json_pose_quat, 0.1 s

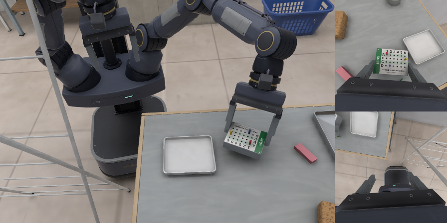R 458 88 1037, 6 3 -100, 9 -100 -2, 92. L 658 379 897, 45 -34 -82, -60 -80 0, 89. Camera 1007 160 1417, -67 5 -74, 17 98 -8
{"right": {"position": [0.458, 0.088, 1.037], "rotation": [0.013, -0.998, -0.046, -0.032], "gripper": 0.092}, "left": {"position": [0.658, 0.379, 0.897], "rotation": [0.095, 0.906, -0.302, 0.282], "gripper": 0.089}}

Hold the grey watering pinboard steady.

{"right": {"position": [0.481, 0.120, 1.034], "rotation": [0.037, -0.991, -0.106, -0.078], "gripper": 0.052}, "left": {"position": [0.643, 0.363, 0.898], "rotation": [0.119, 0.878, -0.375, 0.273], "gripper": 0.080}}
